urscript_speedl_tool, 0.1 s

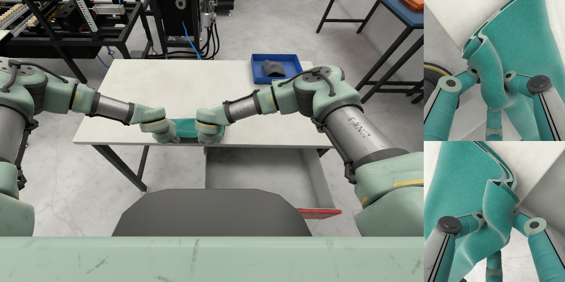R -7 635 421, 0 93 37, 0 37 -93, 6, tips 0 -12 148, 9 5 148, -10 5 147. L -173 634 424, 0 93 36, 0 -36 93, 7, tips 0 10 147, 10 -7 147, -10 -6 147. Base. Head 0 57. Camera 1506, 0 84 54, 100 0 0

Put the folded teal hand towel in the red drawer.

speedl(in_tool([-0.002, -0.029, -0.085, -0.05, 0.00, 0.00]), a=5) # right
rq_move(197) # right
set_thumb([0.000, 0.000, 0.000]) # right
set_index([0.000, 0.000, 0.000]) # right
set_middle([0.000, 0.000, 0.000]) # right
speedl(in_tool([-0.001, 0.027, -0.085, 0.03, -0.01, 0.00]), a=5) # left
rq_move(201) # left
set_thumb([0.000, 0.000, 0.000]) # left
set_index([0.000, 0.000, 0.000]) # left
set_middle([0.000, 0.000, 0.000]) # left
set_base([0.000, 0.000, 0.00])
set_head([0.00, 0.00])
